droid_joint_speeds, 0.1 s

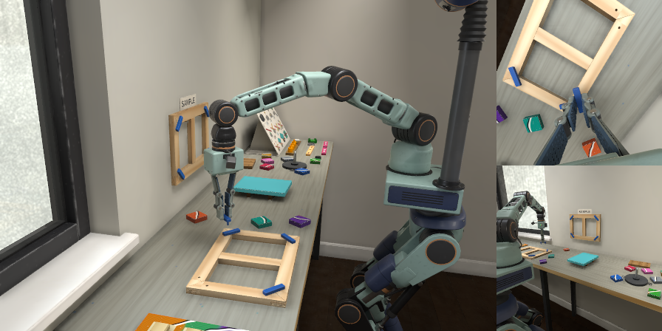R joints -45 60 -7 48 6 73 78, 523 456 912, -1 0 -100, 62 79 0, 13. Torso joints 333. Base. Camera 101 1441 1362, 32 -90 -28, -94 -34 1

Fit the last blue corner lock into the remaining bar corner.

[0.00, 0.01, 0.00, -0.01, 0.00, 0.01, 0.01, 0.95, 0.000, -0.022, 0.157, 0.00]
